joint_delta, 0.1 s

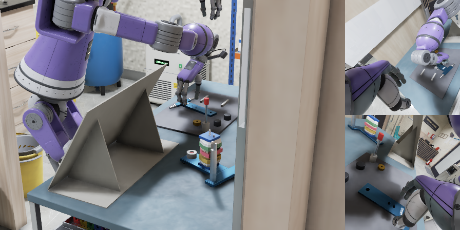R joints 98 -2 -102 69 93 -110 -162, 411 9 43, -1 0 -100, -56 -83 0, 54, tips 15 13 124, 23 82 125, 6 81 126, -10 40 66. L joints 82 72 -38 113 96 -79 -7, 448 265 292, 0 0 -100, -71 71 0, 39, tips 15 -20 124, 24 -73 125, 7 -74 126, -10 -41 66. Torso joints 468. Base. Camera 647 -1857 798, -15 90 -40, 99 16 0

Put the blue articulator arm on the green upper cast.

R475496503470465507478494t500503500i500498500m500497499r500500500 L502500501500501498501501i500499500m499499500r500500500 T499 B500500500
